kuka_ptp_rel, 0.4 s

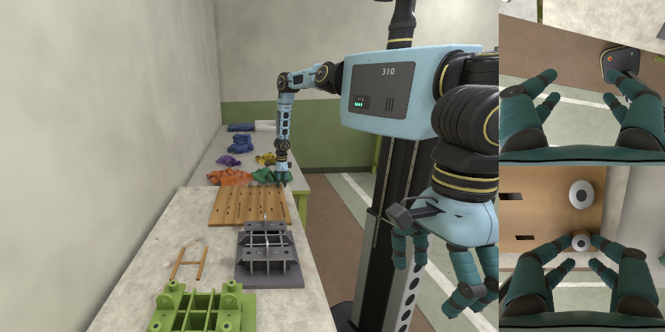R joints 21 92 -108 92 -83 3 -72, 87 -541 18, 0 0 -100, -44 -90 0, 22, tips 18 -20 131, 19 19 131, -19 17 131, -19 -18 131. L joints 82 80 -87 110 -93 87 -74, 422 378 312, 0 0 -100, -24 -97 0, 63, tips 19 39 131, 19 -40 131, -19 -40 131, -19 40 131. Torso joints 936. Base. Camera 757 512 583, -39 -85 -35, -90 43 -3

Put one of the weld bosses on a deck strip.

R: PTP_REL {A1 -0.19, A2 1.90, A3 0.77, A4 1.98, A5 -3.69, A6 0.59, A7 3.17}
R: GRIP(3.1)
R: SET_thumb({thumb_x 0.0, thumb_y 25.0, thumb_z -9.7})
R: SET_index({index_x 0.0, index_y -35.5, index_z -16.5})
R: SET_middle({middle_x 0.0, middle_y -28.3, middle_z -15.7})
R: SET_ring({ring_x 0.0, ring_y 28.8, ring_z -15.8})
L: PTP_REL {A1 -0.02, A2 0.04, A3 -0.01, A4 -0.03, A5 0.01, A6 -0.04, A7 -0.07}
L: GRIP(62.7)
